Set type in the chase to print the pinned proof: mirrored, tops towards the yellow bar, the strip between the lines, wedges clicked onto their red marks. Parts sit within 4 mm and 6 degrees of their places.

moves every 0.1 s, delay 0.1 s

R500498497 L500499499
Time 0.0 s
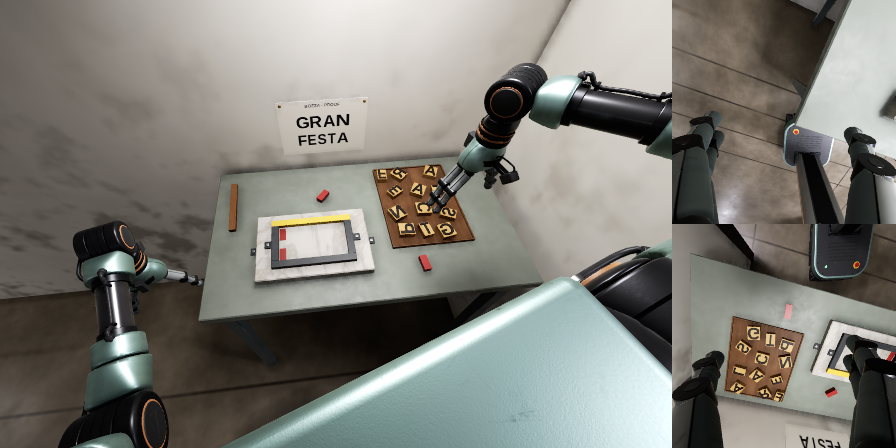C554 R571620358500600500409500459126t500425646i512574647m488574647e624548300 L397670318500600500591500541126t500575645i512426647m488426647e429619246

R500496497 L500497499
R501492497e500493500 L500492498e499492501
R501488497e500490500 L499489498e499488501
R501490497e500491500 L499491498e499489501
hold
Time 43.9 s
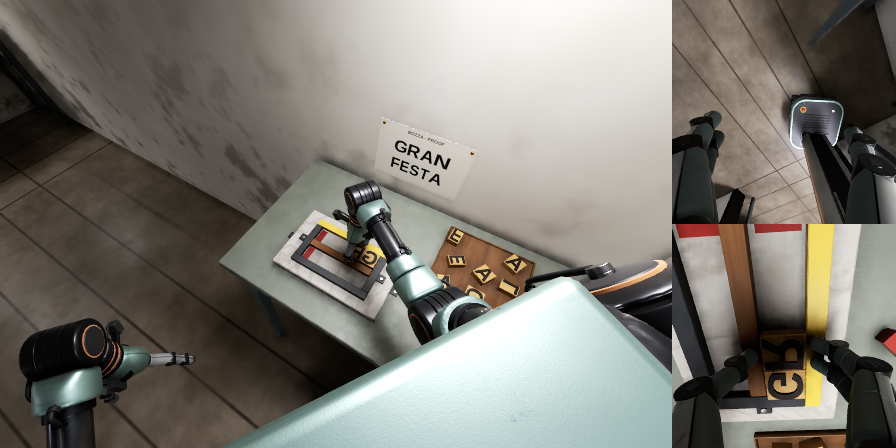C554 R517686361500600500552500586057t500462646i512536647m488537647e548623288 L406667273500600500591500541126t500575645i512426647m488426647e432627200

R501489499
R502484499
R504480499500501500500
R512482498500502500500
R522488498500502500500
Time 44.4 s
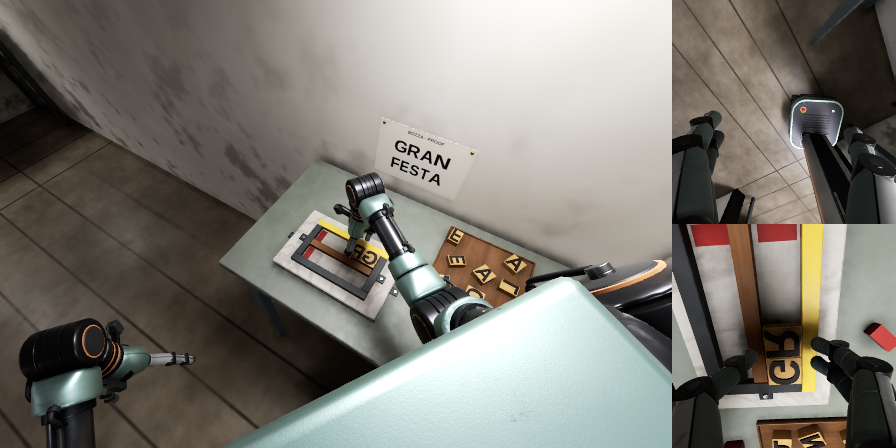C554 R519679361500600500553500585057t500462646i512536647m488537647e550624288 L406667273500600500591500541126t500575645i512426647m488426647e432627200

R535494497500504500500
R547497496500505500500
R558499496500506500500
R565500496500507500500
R567500495500507500500
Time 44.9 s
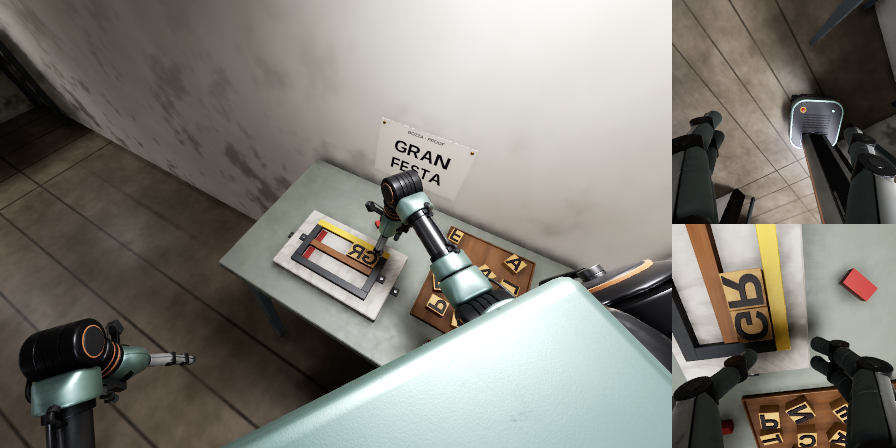C554 R545677360501600500561499580057t500462646i512536647m488537647e575621286 L406667273500600500591500541126t500575645i512426647m488426647e432627200

R566499495500507501500
R568499495500507500500
R566499495500507500500
R567499495500507500500
R567499495500508500500
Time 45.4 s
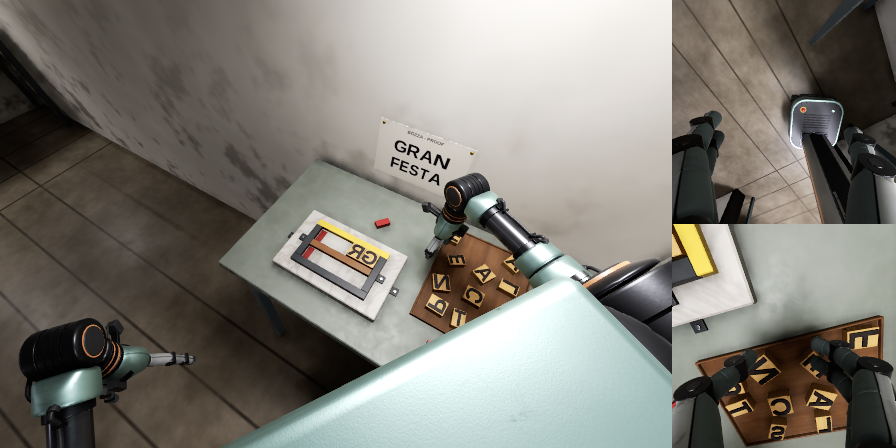C554 R580677358500600500570500571057t500462646i512537647m488537647e606604285 L406667273500600500591500541126t500575645i512426647m488426647e432627200

R568499495500508500500
R567499494500507500500
R565499495500507500500
R566500495500507500500
R561505495500507500500
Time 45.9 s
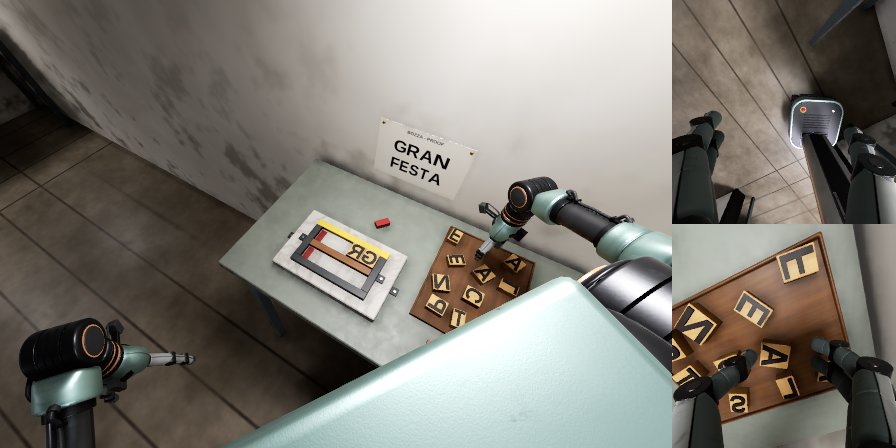C554 R616678357500600500580500561057t500462646i512537647m488537647e621583286 L406667273500600500591500541126t500575645i512426647m488426647e431627200

R553510495500506500500
R542514496500504499500
R529514497501503499500
R516512498
R507508498500501499500
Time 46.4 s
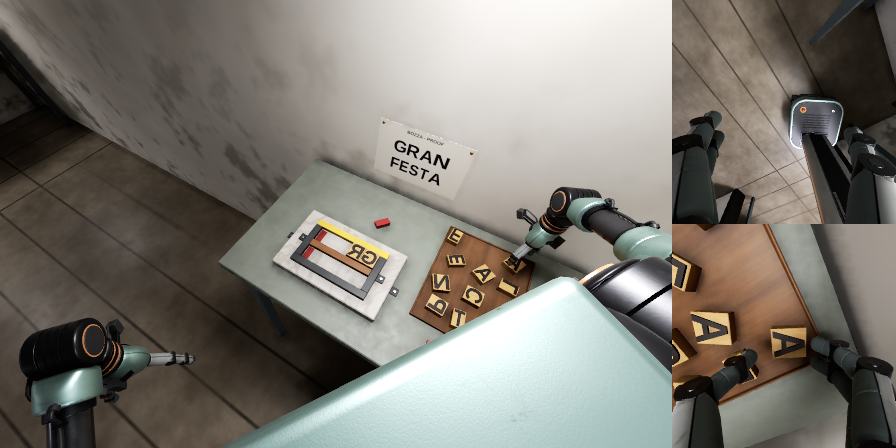C554 R636685356500600500584500555057t500462646i512537647m488537647e618588288 L406667273500600500591500541126t500575645i512426647m488426647e431627200

R502504498
hold
hold
hold
R499504499
R498510500
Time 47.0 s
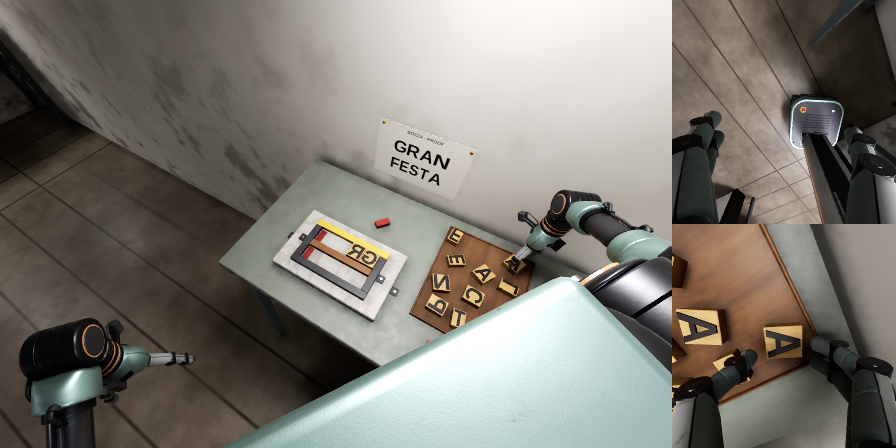C554 R637687356500600500584500554057t500462646i512537647m488537647e616590289 L406667273500600500591500541126t500575645i512426647m488426647e431627200

R497512501
R498511501500499500500
R499509500
R499507499
R500504498
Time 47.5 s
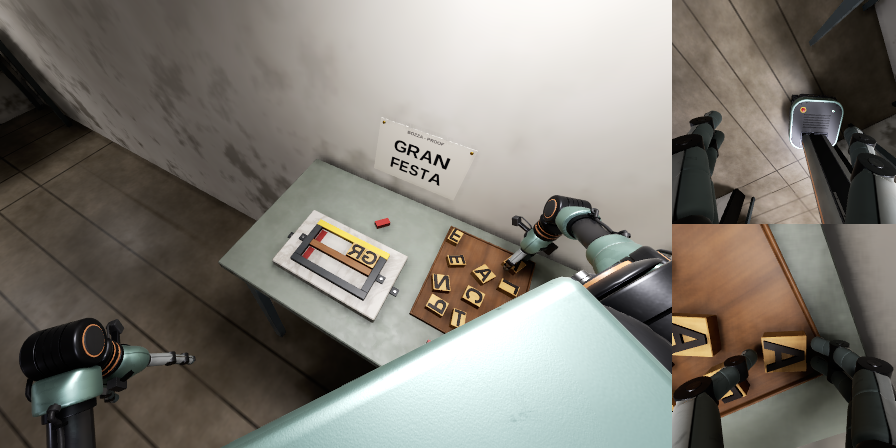C554 R636693356500600499584500555057t500462646i512537647m488537647e611596291 L406667273500600500591500541126t500575645i512426647m488426647e432627200

R499503498
R499502499
hold
hold
hold
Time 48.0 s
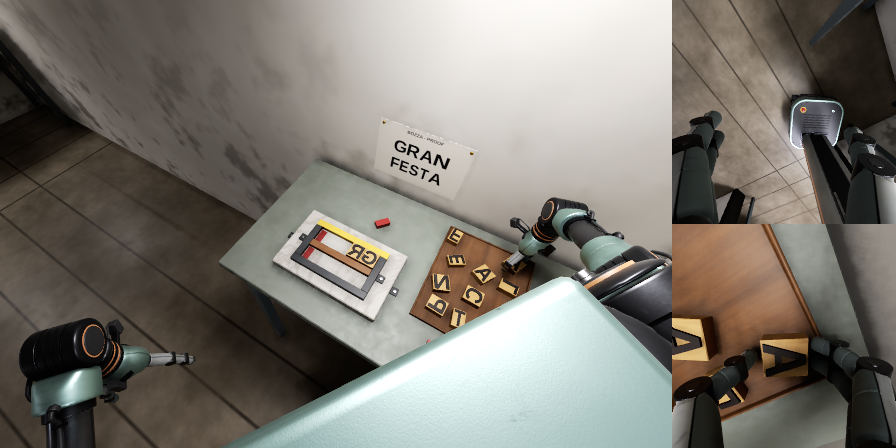C554 R636694356500600500584500555057t500462646i512537647m488537647e609597292 L406667273500600500591500541126t500575645i512426647m488426647e432627200

Rt500505500i500495500m500495500
hold
Rt500505500i500495500m500495500
Rt500501500i500499500m500499500
Rt500505499i500496499m500496499
Rt500510498i500493499m500493499
Rt500514497i500490498m500490498
Ri500490498m500490498
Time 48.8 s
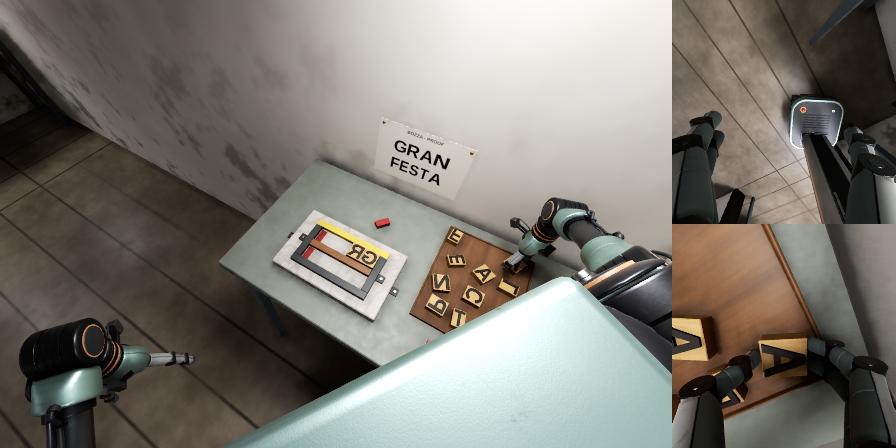C554 R636694356500600500584500555046t500469645i512531646m488531646e609597292 L406667273500600500591500541126t500575645i512426647m488426647e431627200

R500495499t500514497i500489498m500489498
R500490499
R499483499
R498476498
R495471499
